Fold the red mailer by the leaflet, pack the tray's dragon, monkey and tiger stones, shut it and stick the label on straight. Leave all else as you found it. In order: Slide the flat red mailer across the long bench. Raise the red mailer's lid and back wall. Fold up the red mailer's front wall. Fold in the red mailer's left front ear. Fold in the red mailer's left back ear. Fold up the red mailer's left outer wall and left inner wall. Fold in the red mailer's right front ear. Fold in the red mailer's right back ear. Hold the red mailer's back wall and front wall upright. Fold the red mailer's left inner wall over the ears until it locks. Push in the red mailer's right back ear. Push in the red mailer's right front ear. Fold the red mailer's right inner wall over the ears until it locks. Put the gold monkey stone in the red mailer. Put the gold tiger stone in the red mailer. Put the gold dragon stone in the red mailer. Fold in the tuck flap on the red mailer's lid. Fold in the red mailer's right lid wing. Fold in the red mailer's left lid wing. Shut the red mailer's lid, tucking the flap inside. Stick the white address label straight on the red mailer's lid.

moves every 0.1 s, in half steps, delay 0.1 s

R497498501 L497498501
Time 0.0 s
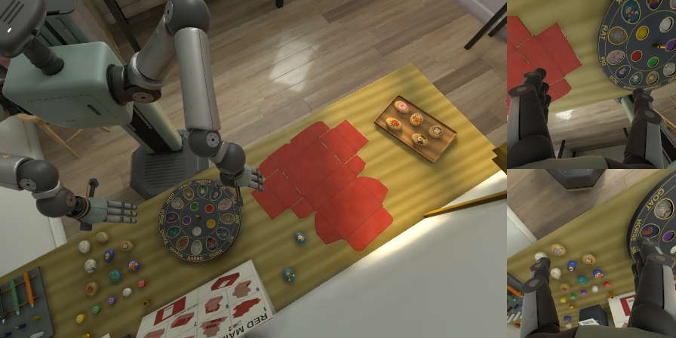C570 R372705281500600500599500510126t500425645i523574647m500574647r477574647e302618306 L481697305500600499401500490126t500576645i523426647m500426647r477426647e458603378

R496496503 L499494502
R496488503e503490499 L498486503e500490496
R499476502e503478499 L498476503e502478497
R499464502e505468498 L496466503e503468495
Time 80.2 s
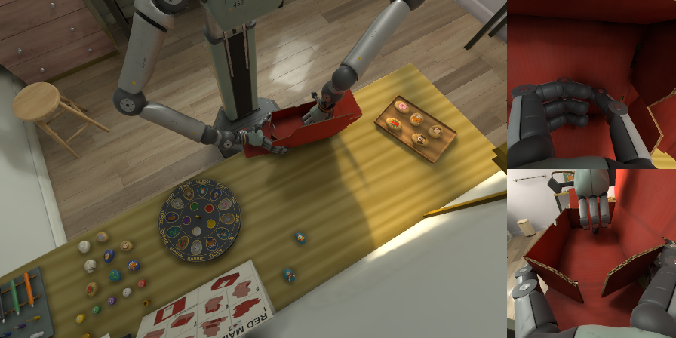C570 R518734374594521527527503404126t500412636i523596633m500588637r477587637e392670370 L559741382494600498596507527000t500494641i523489609m500489608r477489608e607630428

R503500499t500508504i500496502m500494503r500496502
Rt500509505i500496502m500494503r500496502 Lt500534513
Rt500510505m500494503r500497502
Rt500510505i500497502r500497502 Lt500535512
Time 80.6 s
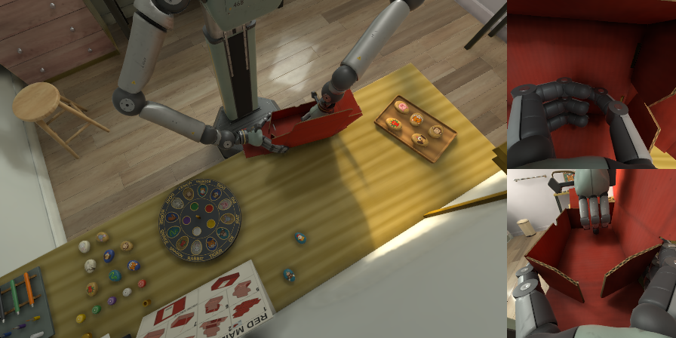C570 R518734375594521527527503404126t500413637i523592635m500586638r477584639e392670370 L559741382494600497596507527000t500494642i523489609m500489608r477489608e607630428

Rt500511506i500496503m500493504r500496503
Rt500512506i500496502r500495503 Lt500535512
Rt500513507i500496502m500493504r500494503 Lt500536512
Rt500514507i500495502m500493504r500492504 Lt500536512
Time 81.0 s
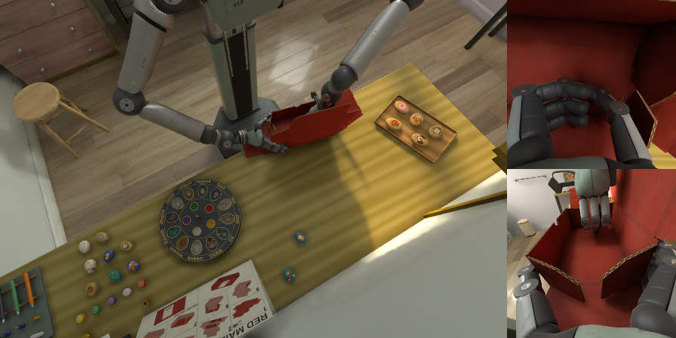C570 R518734375594521527527503404126t500415638i523587638m500584640r477583641e392669370 L558741382494600497596507527000t500497642i523489609m500489608r477489608e607630427

Rt500515507r500491504
Rt500516507i500496502m500494503r500491504
Rt500517507i500496501r500490504
Rt500518508m500494503r500489505 L508528507
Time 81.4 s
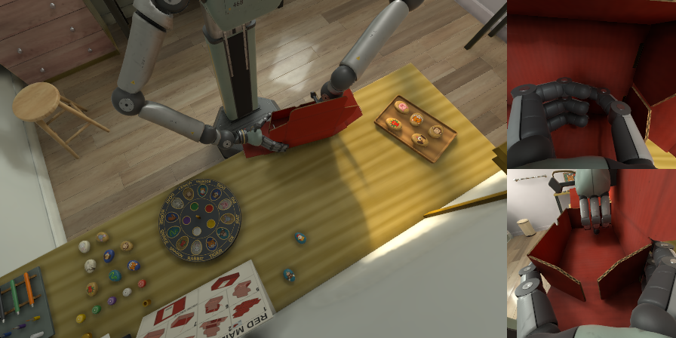C570 R517734375594521527527503404126t500416639i523583640m500581641r477582641e392669370 L558740382494600497596507527000t500498642i523489609m500489608r477489608e606630427

Rt500518508i500497501r500488505 L507512504
Rt500519508m500493503r500487505 L507496504e497490494
Rt500520508i500497502r500486506 L504482505e498482495
Rt500521508i500496502m500492504r500485506 L496466507t500528507e498478495
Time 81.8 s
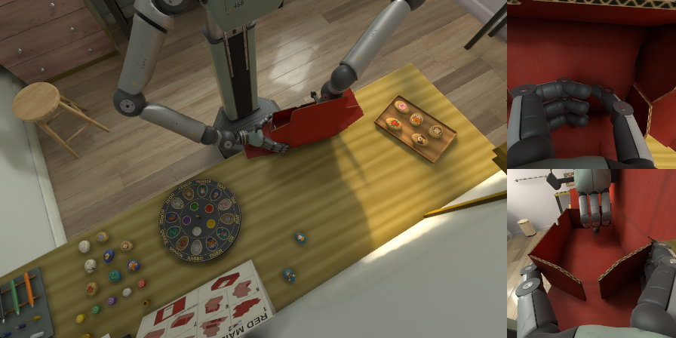C570 R518734374594521528528503404126t500417640i523580641m500581642r477582641e392670370 L558738381494600498596506527005t500511649i523489609m500489608r477489608e606628427

R501500498500498500500i500495502r500484506 L485448506t500521503e498472495
R500502496500494500500t500522508i500494503m500491504r500482507 L474432502494498499500t500489497e498462495
R503502490500490500500 L467432498483494497500t500473493e510468508
R505502487500486500500t500523508i500492503m500489504r500480507 L461430492465490497500t500471493e515472515
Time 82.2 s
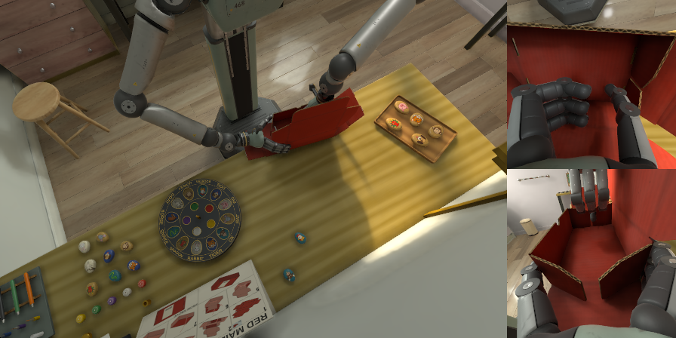C570 R519734373593521530530503405126t500418640i523580641m500582641r477582641e393669369 L554727381496600495596506529020t500527653i523489609m500489608r477489608e607622426

R508502486500484500500i500491504 L460430489450486495500t500480494
R508502486500484500500 L455426486439484494500t500488496
R509502484500484500500 L458424481435482493500
R508500486499484502500 L465426476439482494500
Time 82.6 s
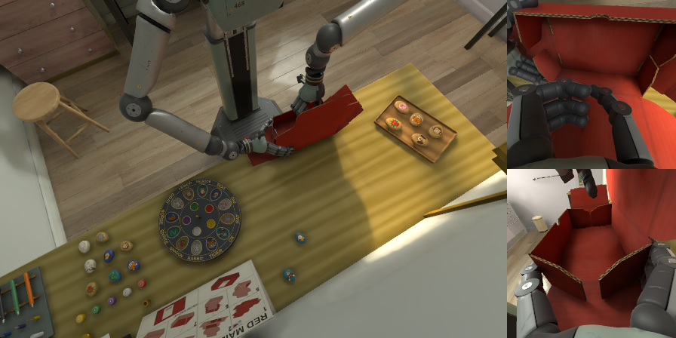C570 R520734369589520542542503409126t500417640i523580641m500581641r477582641e400669363 L544709377503588453592516536000t500502646i523489609m500489608r477489608e608616427

R507500488499488502500 L483426470447484496500e462474454
R504500493500492500500i500490504m500492504r500479508 L496436470459488495500e457460458
Re513500493 L502458480474492497500e463462468
L500476491483496497500e469472478
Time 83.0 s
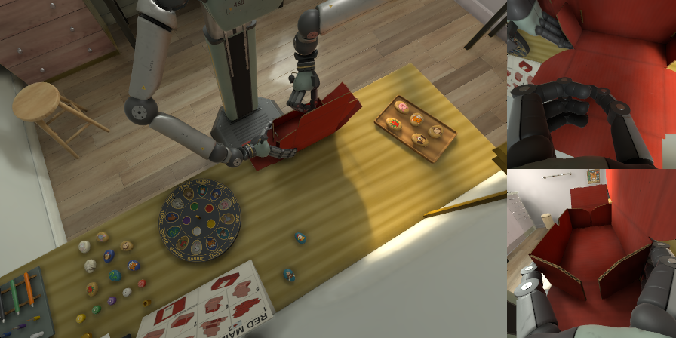C570 R521734367586520547548503412126t500417640i523580641m500582641r477582641e405667361 L542695370511569429589525538000t500500646i523489609m500489608r477489608e599609418

Rt500521508i500489504 L503490499e485488489
Le498496499
Rt500519507m500493503
Rt500515507i500492504m500496502r500481507
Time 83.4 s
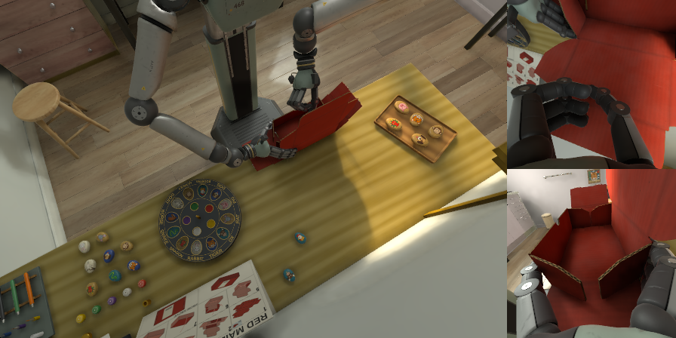C570 R521734367586521547548503412126t500417640i523579641m500582642r477582642e404668360 L542694369512567427589525537000t500500646i523489609m500489608r477489608e597607416

Rt500510505i500495503m500499501r500485506 L498500503
Rt500506503i500499501m500503498r500489504
L496500486
Rt500515507i500495502m500498501r500485506 L493500464
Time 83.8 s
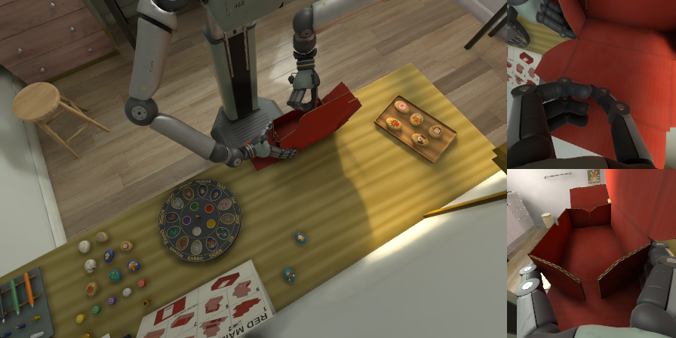C570 R521734367586521547548503412126t500415639i523580642m500583641r477582642e404668360 L542694369512567427589525537000t500500646i523489609m500489608r477489608e596607416

Rt500522509i500490504m500485506r500481507 L501498448503500502500e524504523
Rt500523509i500488505m500484507r500479508 L518496443505500503500e536500534
Rt500524509i500487505r500478508 L528498442508502502500e533496535
Rt500523509 L532504442512502502500t500500499e525500525
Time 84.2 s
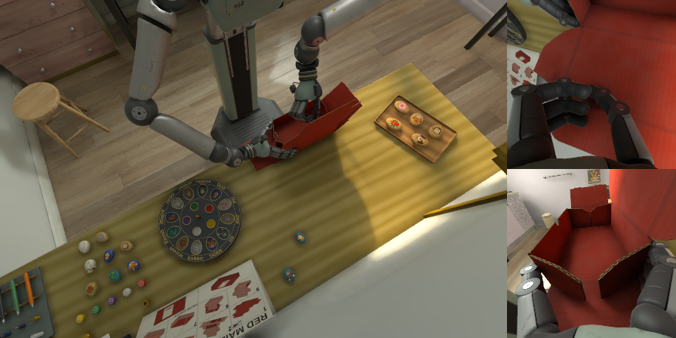C570 R521734367586520547548503412126t500416640i523579642m500580642r477581642e404668360 L544694357512569429589525539000t500500645i523489609m500489608r477489608e600608420

Ri500489504 L532512442514500503500e515504515
Rt500521508m500488505r500480507 L531520444514500503500e505510503
Rt500516507i500492503m500491504r500483506 L527524451512500502500e497508496
Rt500510505i500496502m500494503r500487505 L520524463510500503500t500502501
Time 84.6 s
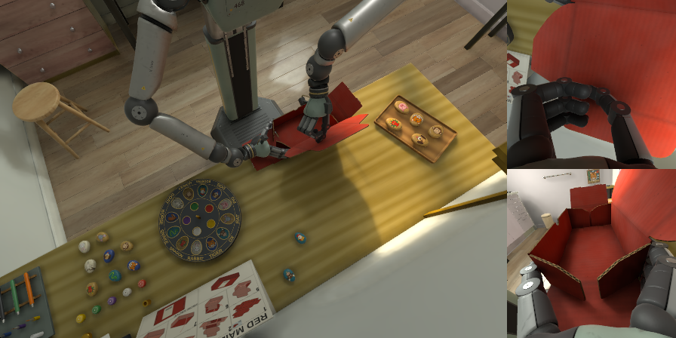C570 R521734367586521547547503412126t500416639i523578642m500580642r477581642e404668361 L551697345510577437589522541000t500499644i523489609m500489608r477489608e603608423

Rt500507504i500501500m500498502r500491504 L513516480
Rt500505503i500504498m500499501r500494503 L504504497
Rt500508504i500502499m500497502r500493503 L491488520497500498500t500502502
Rt500513506i500496502m500492503r500490504 L478474543490500497500
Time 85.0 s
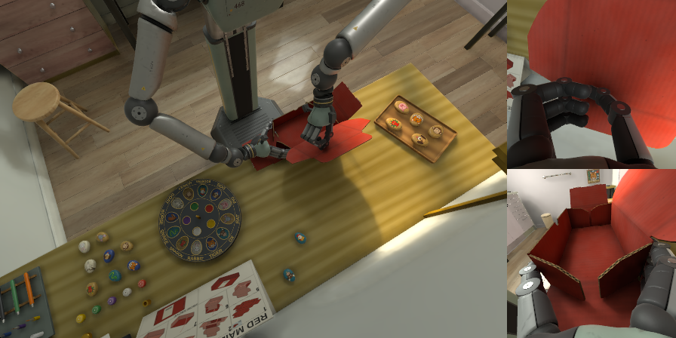C570 R521734367586521547547503412126t500414639i523582641m500583642r477582642e404668361 L553700341509579439589521541000t500499644i523489609m500489608r477489608e603609422

Ri500493503m500491504 L479468566486500497500t500502502
Rt500515507i500491504m500489505r500487505 L487472580487500499500t500502501e518488521
Rt500517507i500492503m500489504r500485505 L507478582499502506500e535482545
Rt500518508m500488505r500485506 L526486572515504515500t500501500
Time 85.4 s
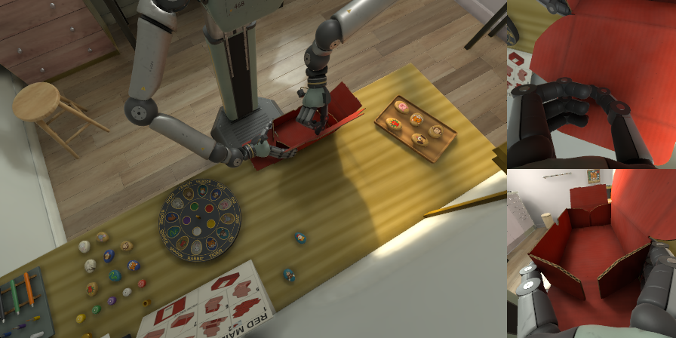C570 R521734367586521547548503412126t500415639i523579642m500581642r477581642e404668361 L549694355510573433589524539000t500501646i523489609m500489608r477489608e605607425

Rt500519508i500493503m500488505r500485506 L551494569526506519500t500499499
Rt500514506i500496502m500491504r500488505 L573504575529508521500
Rt500509505i500499501m500494503r500491504 L588510584530508524500e562510647
Rt500507504i500502500m500497502r500494503 L596516590527506522500e547512650
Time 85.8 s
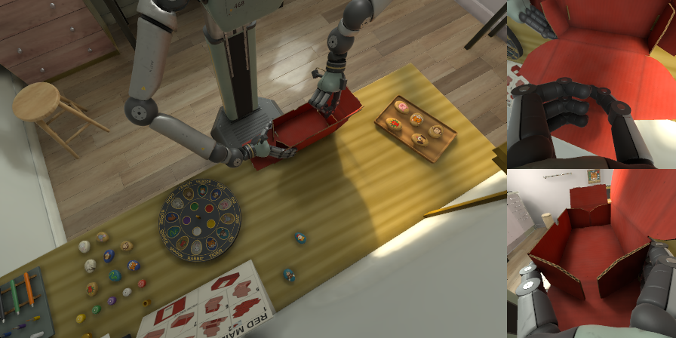C570 R521734367586521547548503412126t500415639i523579642m500580643r477581642e404668361 L561694371496585447587529540000t500500645i523489609m500489608r477489608e618606447

Rt500509505i500501500m500495503r500491504 L599522594524506518500e532518644
Rt500515507i500496502m500491504r500488505 L599524594523506517500e516522628
Rt500511505m500491503r500489504 L596524590522504514500e506518609
Ri500495502m500491504r500489505 L596526590522504514500
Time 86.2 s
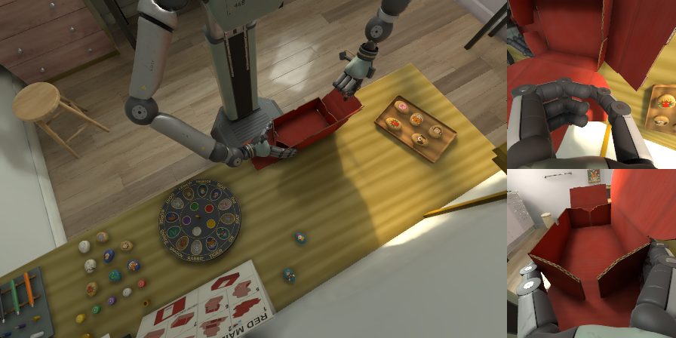C570 R521734367586521547548503412126t500415639i523580642m500581643r477581642e404668361 L582699392481591463584534542000t500500645i523489609m500489608r477489608e626609479

Rt500510505 L595526592520504513500
Rt500513506i500495502m500491504r500489505 L593526591518504512500
Rt500515507i500495502m500490504r500487505 L581522580515504511500
Rt500514507r500488505 L569518566512502507500
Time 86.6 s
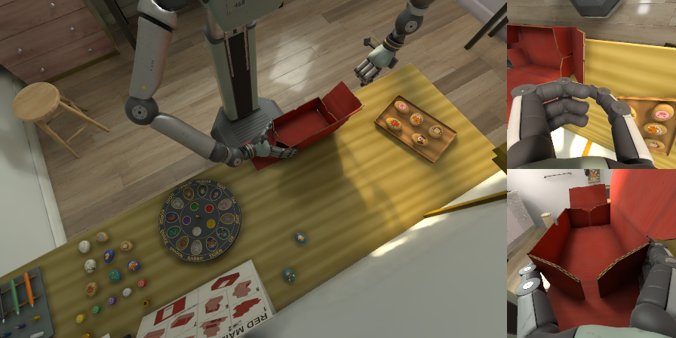C570 R522734367586521547548503412126t500415639i523579643m500580643r477581643e404668361 L605705414469593477582538544000t500500645i523489609m500489608r477489608e624614500

Rt500512506i500496502m500491504 L544512545509502505500
Rr500489504 L521506523
Rt500512506i500497501m500492503r500490504 L509500509503500499500
Rt500511506i500498501m500493503r500491504
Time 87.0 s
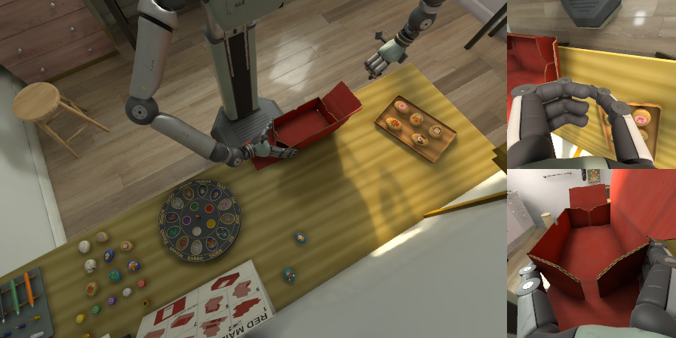C570 R522734367586521547548503412126t500414639i523578643m500580643r477580643e404668361 L611707420467592481581538545000t500500645i523489609m500489608r477489608e624615503

Ri500499501
Rt500510505r500492503
Rt500509505i500501500m500495503r500493503
Rt500508504i500502499m500497502r500495502
Rt500507504i500503498m500498501r500496502 L497498501
Rt500506503i500504497m500498500r500497501 L496496503
Ri500505497r500497501
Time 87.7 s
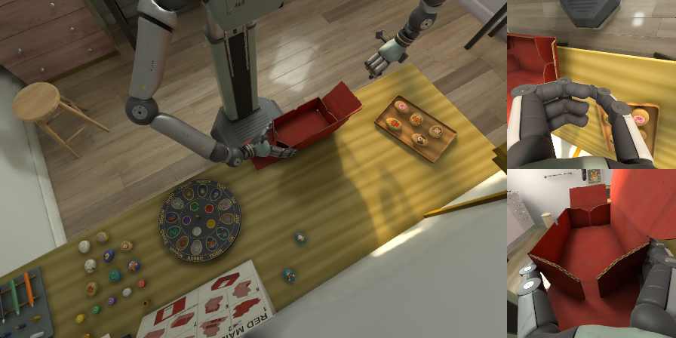C570 R522734367586521547548503412126t500414639i523581642m500581643r477581643e404668361 L612707420467593482581537545000t500500645i523489609m500489608r477489608e624615503

Ri500503498
Rt500508504i500500501m500496502r500494503
Rt500514506i500496502m500492504r500490504
Rt500522509i500491504m500487506r500486506 Lt500501501i500499501m500500502r500499501
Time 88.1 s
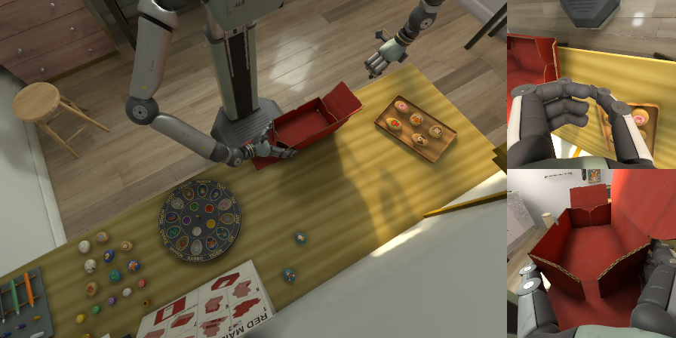C570 R522734368585521548548503412126t500415639i523585640m500581642r477582642e404668360 L611707421467593482581537545000t500500645i523489609m500489608r477489608e624615503

Rm500486506r500485506 Lt500514505i500494515m500495515r500494515
Lt500540508i500474534m500475534r500475534
Ri500497502r500485506 Lt500558504i500449536m500450536r500450536
Lt500557498i500447523m500448523r500448523
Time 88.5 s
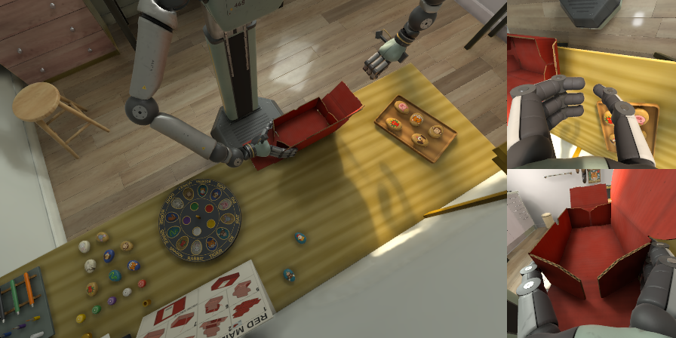C570 R522734367586521547548503412126t500416640i523580642m500581643r477581642e404668360 L611707421467593482581537545027t500520652i523476634m500476634r477476634e624615503

Rt500519508i500496502 Lt500541494i500464506
Lt500528492
Li500492498m500492498r500492498
Li500495499
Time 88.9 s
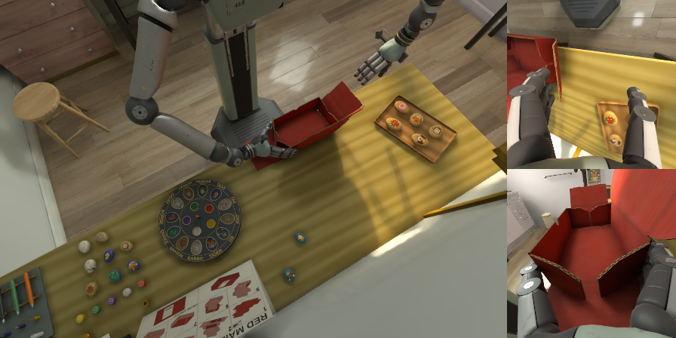C570 R522734367586521547548503412126t500416640i523580642m500581643r477581642e404668360 L611707421467593482581537545122t500571647i523431648m500431648r477431648e624615503

Rt500516507m500487505r500487505 L497500501t500501498i500501499m500500499r500500499
Rt500513506i500497501m500488505r500488505 L497508498498500503500t500495500i500507500m500506500r500505500
Rt500512506i500498501m500489505r500489505 L497516498497500505500t500492500i500510500m500509500r500509500
L497520498496500507500t500490500i500510500m500510500r500510500
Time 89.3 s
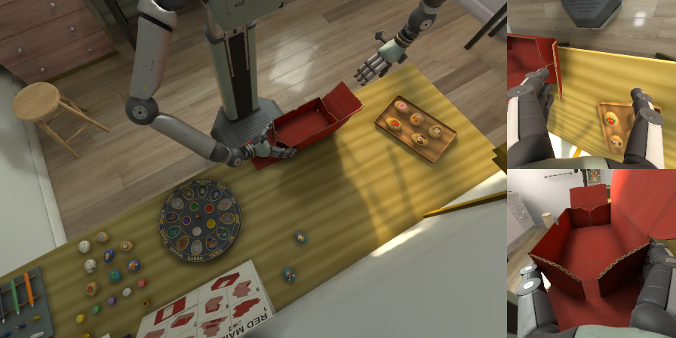C570 R522734367586521547548503412126t500415639i523580642m500580643r477581642e404668360 L611709420465592481580540545118t500570646i523434647m500434647r477433647e624616502

Rt500511506i500499501m500490504r500490504 L495524497496500507500t500490499i500510499m500511499r500511499
Rt500510505m500491503r500492503 L492528493495500509500t500492499i500510499m500511499r500511499
Rt500509505i500501500m500493503r500494503 L492532493494500510500t500493500i500511500m500511500r500511500
Rt500507504i500501499m500496502r500496502 L492534493494500510500t500494500i500511500m500511500r500510500
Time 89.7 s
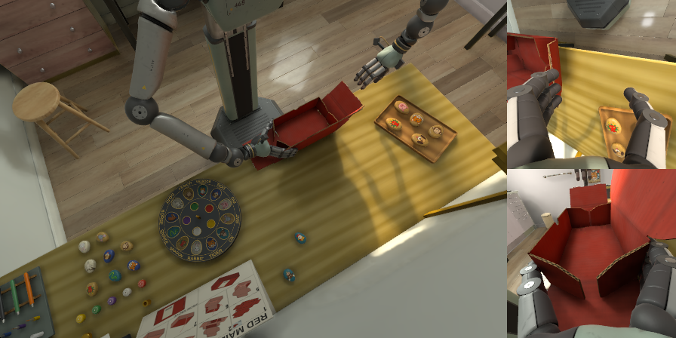C570 R522734367586521547548503412126t500414639i523580642m500580643r477581643e404668360 L610714419460589478578545543097t500560645i523445646m500446646r477445646e624617501

Ri500502499m500497502r500496502 L492534493494500510500t500493499i500511500m500511500r500511500
Rt500506503i500503498m500498501r500496501 L489532491494500510500t500492499i500511500m500511500r500511500
Rt500505503i500505498m500498501r500497502 L488530493492500510500t500491499i500512500m500511500r500512500
Rt500504502i500504498m500498501r500497501 L486528492493500508500t500490500i500510500m500506500r500511500
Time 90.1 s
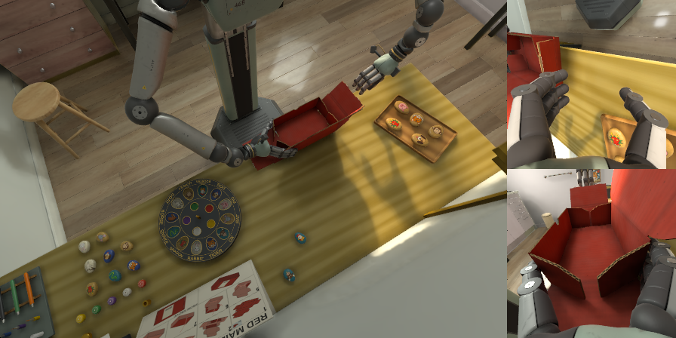C570 R522734367585521548548503412126t500414639i523583641m500582642r477582642e404668360 L608722417453585475574553541077t500553645i523458647m500458646r477458646e625619498

Rt500505503i500502499m500497501r500495502 L484524491495500509500t500490500i500505500m500505500r500505500
Rr500496502 L481522489495500509500t500489500i500504500m500505500r500504500
Rr500495502 L479520488495500509500t500490500i500502500m500504500
Rt500507503i500499500m500496502 L478518490496500507500t500499500m500501500
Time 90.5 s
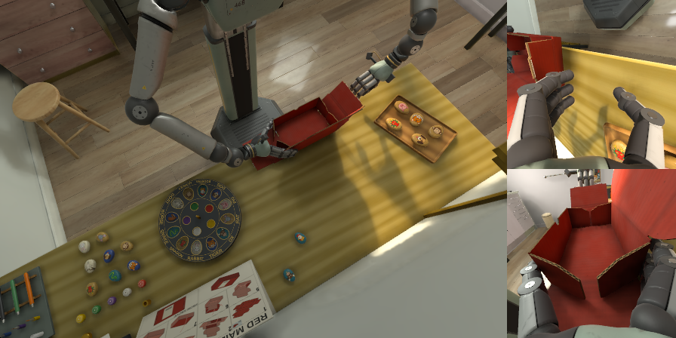C570 R522734367585521548548503412126t500414639i523585640m500582642r477582642e404668360 L605727415447580472570560539059t500542645i523466647m500465646r477466647e625622495

Rt500506503 L478514490496500507500t500491499i500506499m500506499r500506499
Rt500506503 L478510490495500509500t500498500i500501500m500501500r500501500
Rt500508504i500498501m500493503r500492503 L471504486492498514500t500495500r500499500
Rt500514506i500496502m500490504r500489504 L460494478486498524500i500498500
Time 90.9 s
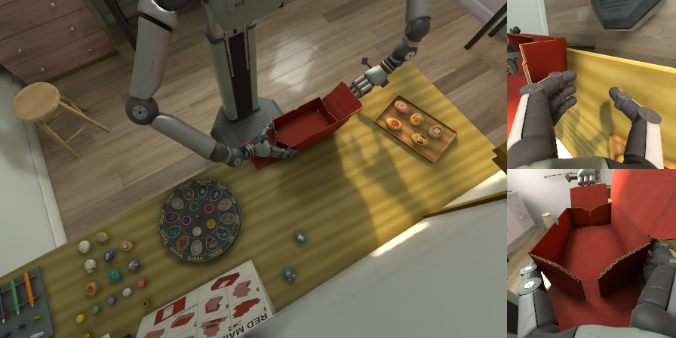C570 R522734367586521547548503412126t500415639i523584640m500582642r477582642e404668360 L600730412442575469566566536050t500537645i523469646m500469646r477469646e626625492

Rt500516507i500495503m500489505r500489505 L447484473481500533500
Rt500517507i500495502m500489505r500488505 L441478470481500530500i500499500
Rt500519508i500495502m500487505r500486506 L440474469484498525500
Rt500517508 L438472468489500519500e500514488
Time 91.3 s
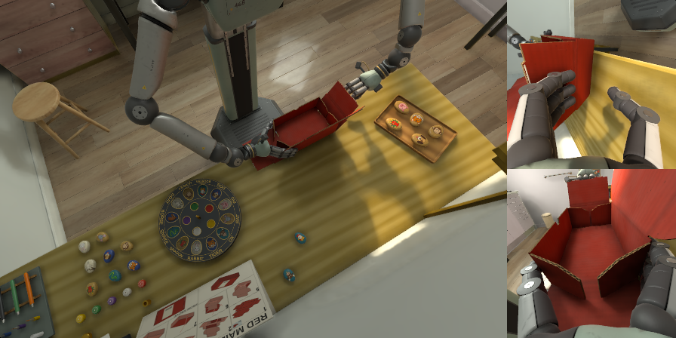C570 R522734367586521547548503412126t500416640i523580642m500581643r477581642e404668360 L589727405428557461550582528049t500535645i523467646m500468646r477467646e625629490

Rt500516507i500497501 L438474468493500512500e502506480
Rt500515507i500498501m500488505r500487505 L438478468
R499500502t500513506i500499501m500490505r500489505 L439484470503500495500
Rt500511505i500500501m500491504r500490504 L446492474513500477500
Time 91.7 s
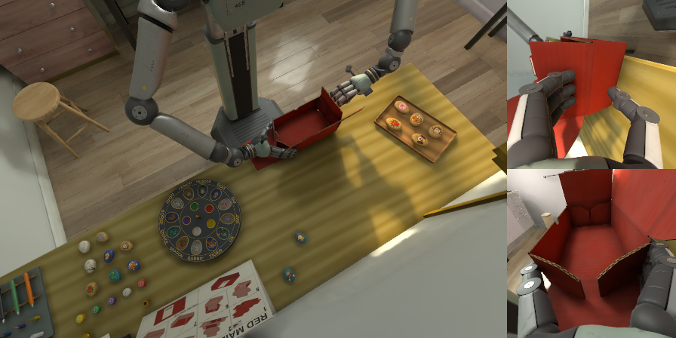C570 R521734367586521547548503412126t500415640i523580642m500580643r477581642e404668360 L576722398424550459544586525049t500535645i523468646m500468646r477468646e625631488

Rt500510505r500491504 L457498478520500461500r500498501
Rt500509505m500491504r500492504 L468504484525502452500m500498501
Ri500499500m500492503r500493503 L474508490529502448500r500498501
Rt500508504m500493503r500494503 L479512493528500449500r500498501
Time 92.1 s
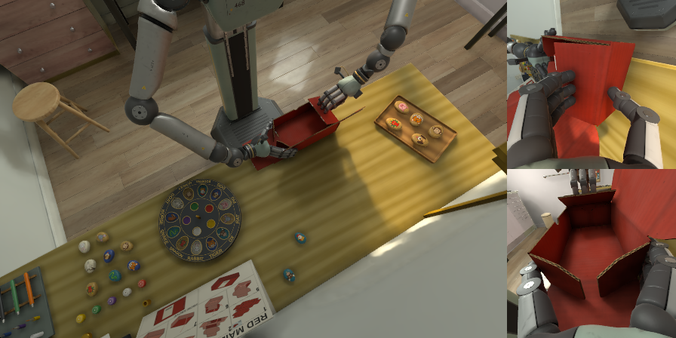C570 R521734367586521547548503412126t500414639i523581642m500580643r477581643e404668360 L568723394442575468565566536050t500535645i523467646m500467647r477467646e626628481

Rt500507504i500501499m500496502r500495502 L485516494526502453500i500502500m500502500r500502500e489476396
Rt500506503i500503498m500498501r500497501 L491524495523502458500i500505500m500505500r500505500
Rt500507504i500504498r500496502 L495532497520500461500m500506500
Rm500496502r500495502 L497534498519500462500i500501500m500501500r500500501
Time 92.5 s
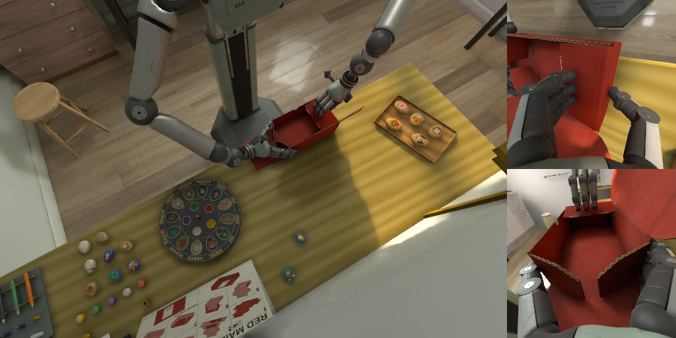C570 R521734367586521547548503412126t500414639i523582641m500581642r477582642e404668360 L566727393469594484582535545049t500535645i523470646m500469647r477469647e624623462

Rt500509505i500501500m500494503r500494503 L500534500519500467500t500494499i500501499m500502499r500501499
Ri500499500m500493503r500493503 L503532502518500469500m500501499
L504530505516500472500t500494499i500502500m500502499r500503499
Rt500508504 L504526505513502477500i500503500m500502500r500503500
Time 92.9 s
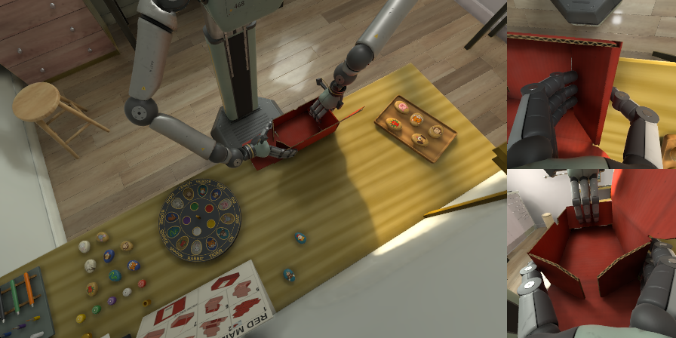C570 R521734367586521548548503412126t500414639i523583640m500581643r477581642e404668360 L566735393494600497587506548042t500531644i523471646m500471646r477471646e615624439

Rt500509504 L504520505510500483500t500497500m500503500r500503500
Rt500510505m500493503r500493503 L504514505506500485500t500497500
Rt500511506i500499501m500491504r500492504 L504510505503500490500t500497500i500502500r500502500
Rt500516507i500496502m500488505r500488505 L507504504499500502500t500497500i500502500m500502500r500502500e503498504
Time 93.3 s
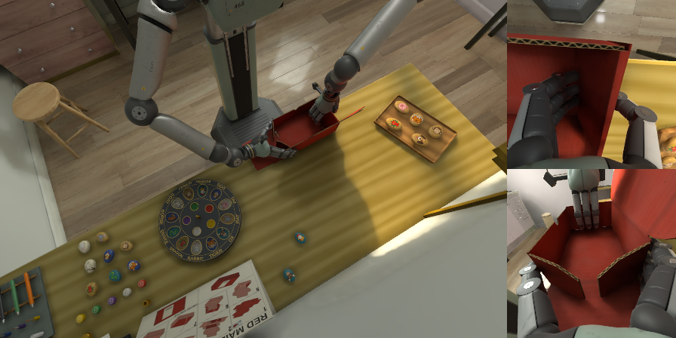C570 R521734367586521547548503412126t500414639i523583640m500581642r477581642e404668360 L567738393504600502588495548038t500528644i523473646m500473646r477473646e611625432

Rm500487505 L509500505493500512500t500497500i500503500m500503500r500502500e525496537
Rt500514506m500489504r500489504 L508498507489500519500r500502500e535500556
Rt500512506i500499501m500489505r500490504 L508496507488500521500t500498500i500503500m500503500r500503500e537502564
Rt500513506i500498501m500488505r500489504 L508496507487500523500t500497500i500504500m500504500r500503500e533502564
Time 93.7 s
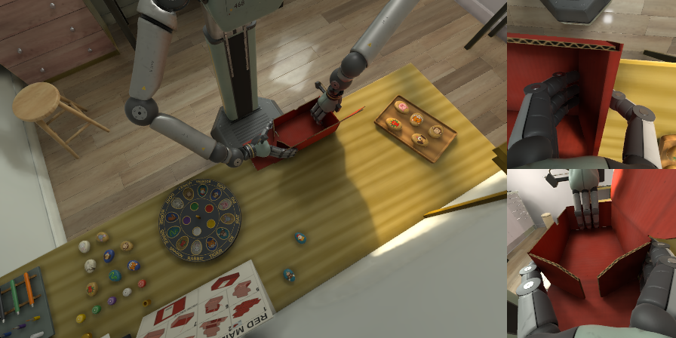C570 R522734367586521547548503412126t500415639i523580641m500580643r477581642e404668361 L568738394493600496587508548033t500525644i523474646m500474646r477474646e616625441

Rt500516507i500497502m500487505r500488505 L506496506488500521500t500496500i500504500m500504500r500504500e529502562
Rt500514507m500488505r500489505 L507496504490500517500t500495499i500505499m500505499r500505499
Rt500513506r500490504 L505496503492500514500t500495499i500506499m500506499r500505499
Ri500498501m500489505 Lt500494499i500506499m500506499r500506499
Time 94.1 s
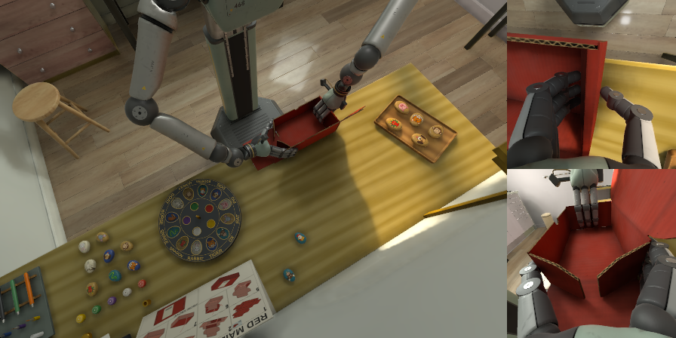C570 R522734367586521547548503412126t500415639i523580642m500580643r477581643e404668361 L569738394481598490585522547028t500522644i523477646m500477646r477477646e620626450

Rt500511505i500499500m500490504r500492503 Lt500494498i500506499m500506499
Rm500491504r500493503 Lt500493498i500506499m500506499r500506499
R499498502500500500500t500510505 L499498502t500492498i500506499m500506499r500505499
Rt500512506i500498501m500490504r500492503 Lt500492498r500505499
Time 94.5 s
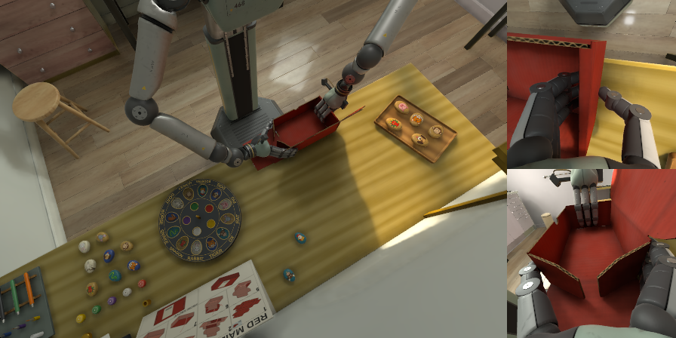C570 R522734367586521547548503412126t500414639i523580642m500580643r477581643e404668361 L569738395479597489585524547019t500519643i523482646m500482646r477482646e621626452

Rt500513507i500496502m500488505r500491504 Lt500491497i500505499m500505499r500505499
Rt500514507 Lt500491497i500505499m500505499r500505499
Lt500490497i500505499m500505499r500505499
Rt500512506m500489504r500492503 Lt500489496i500505499m500505499
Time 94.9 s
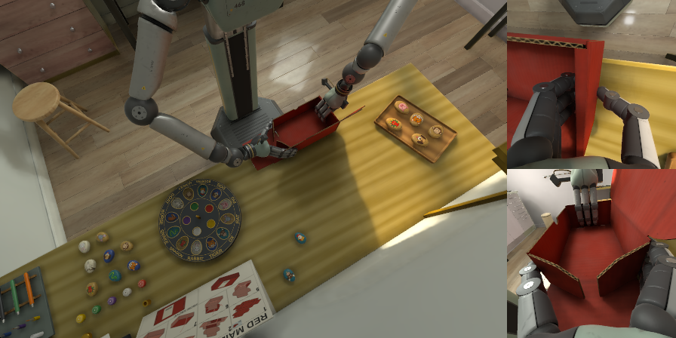C570 R521734367586521547548503412126t500414639i523579642m500580643r477580643e404668361 L570738395479597489585524547012t500516642i523486645m500486645r477486645e621626453

Rt500511506i500499501m500491504r500494503 Lt500488496i500505499m500505499r500504499
Lt500488495i500505499m500505499r500504499
Rt500510505m500493503r500495502 Lt500487495i500505499r500504499
Rt500509504i500499500m500495502r500496501 Lt500487495m500504499r500504500
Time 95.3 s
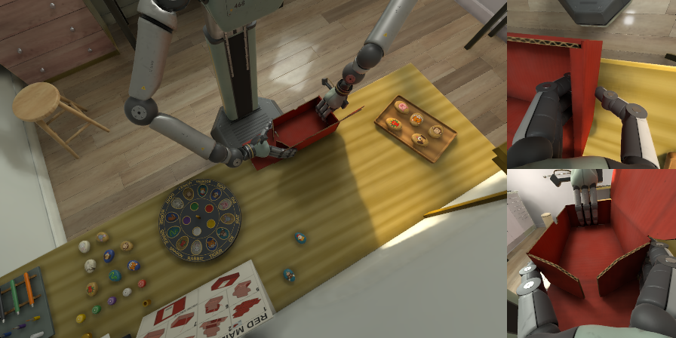C570 R521734367586521547548503412126t500413639i523580642m500580643r477581643e404668361 L570738395479597489585523547006t500513642i523490645m500490645r477489644e621626453

Rt500507504i500503499m500498501r500497501 L495498497t500486494i500505499m500505499r500504499
Lt500485493i500506498m500506498r500505498
Rt500511506i500499501m500494503r500494503 Lt500484493i500507498m500507498r500506498
Rt500515507i500497501m500491504r500491504 L497496498t500483492r500506498
Rt500512505i500499500r500492503 Lt500482491i500507497m500507497r500507498
Rt500509505i500501499m500493503r500494503 Lt500481491i500508497m500508497
Rt500510505i500499500m500492503r500493503 Lt500480490r500508497
Rt500515507i500496502m500489505r500490505 Li500509497m500509497
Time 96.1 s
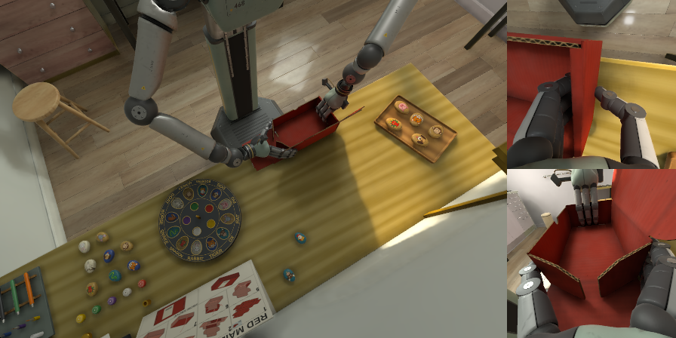C570 R521734367586521547548503412126t500415639i523581642m500581643r477581642e404668360 L570738395479597489585523547004t500512643i523490645m500490645r477490645e621626453

Rm500489505 Lt500479489i500510496m500509496r500509497
Ri500497501 Lt500478489m500510496
Rt500514507i500498501r500490504
Rt500512506r500491504 Lt500477487i500511495r500510496
Rm500490504 L497498498
Rt500511506i500499501m500491504r500493503
Rt500510505i500499500 L496500500504500493500
Rm500492503r500494502 L496504500509500484500
Rt500509505i500500499m500493503r500495502 L495506497513500477500
L495506497511500476500
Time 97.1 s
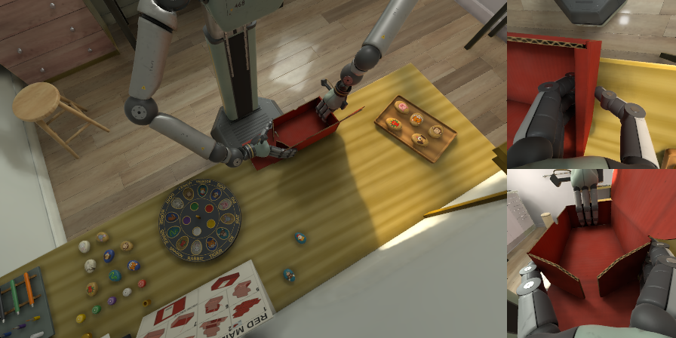C570 R521734367586521547548503412126t500414639i523581641m500581643r477581642e404668361 L570739395487599493587515548004t500512643i523491645m500491645r477491645e618626445

Rt500511505i500498501m500491504r500493503 L496510500510500478500
Ri500500501 L497514501510500483500
L497520501508500486500i500509497
Rt500512506i500498501m500489505r500491504 L497526501507500488500i500511496m500511495r500511495
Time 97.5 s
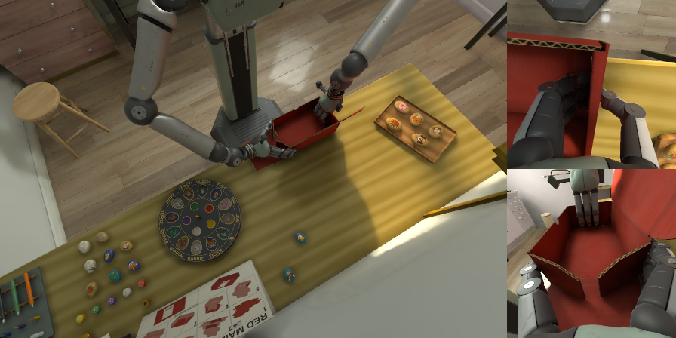C570 R521734367586521547548503412126t500415639i523581641m500581642r477582642e404668361 L570739394500600500587500548003t500512643i523491644m500491645r477491645e614626437

Rt500514507i500495502m500487505r500490504 L499526502
Ri500494503m500486506r500489505 L499526502504500497500
Ri500496502r500490504
Rt500512506i500497501m500488505r500491504 L501526503501500498500
